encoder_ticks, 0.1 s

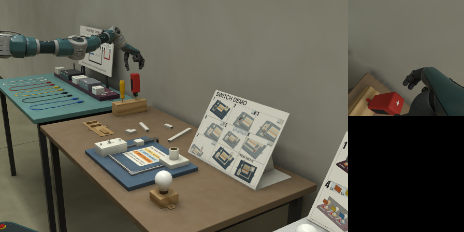R joints 81 31 -63 39 35 -75 34, 751 -401 240, -14 -22 -96, 85 -52 -1, 60, tips 15 9 125, 23 84 125, 6 84 125, -10 40 66, -21 39 59. Torso joints 778. Base. Camera -1173 -1685 688, 84 45 -31, 47 -88 -1
2969,2398,1327,2496,2446,1191,2429,60,15,9,125,23,84,125,6,84,125,-10,40,66,-21,39,59,778,0,0,2048

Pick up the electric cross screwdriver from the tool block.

2969,2398,1328,2496,2446,1190,2429,60,15,9,125,24,85,125,6,84,125,-11,40,66,-20,39,59,778,0,0,2048
